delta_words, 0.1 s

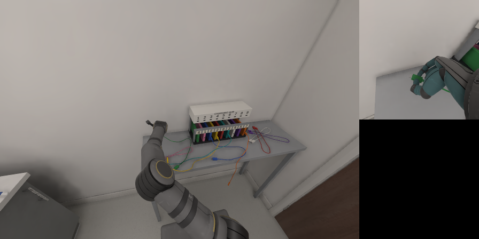R -151 567 608, -53 83 17, 54 18 82, 4, tips 15 27 90, 15 49 92, 6 38 52. Base. Camera 1504, 0 59 81, 100 0 0

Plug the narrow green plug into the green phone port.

R right 39 up 13 near 31 tipnear 7 cw 4 tipleft 7 close 4t501514493i503486491m500500500 B500500500
